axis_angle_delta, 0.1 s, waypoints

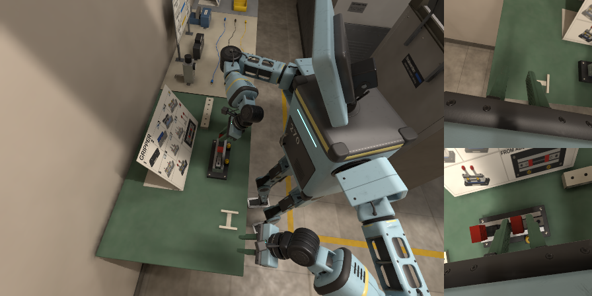R 377 -159 169, 50 -16 -85, -31 -95 0, 27. L 409 316 236, 62 -25 -74, -36 -93 0, 30. Base. Camera 539 392 984, -15 -51 -85, -98 20 6

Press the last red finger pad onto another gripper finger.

right position: 0.0 0.0 0.2; rotation: -0.40 0.88 -0.27 0.6
left position: 0.0 -0.1 0.0; rotation: 0.41 0.82 -0.40 0.2
base: 0.0 0.0 0.0
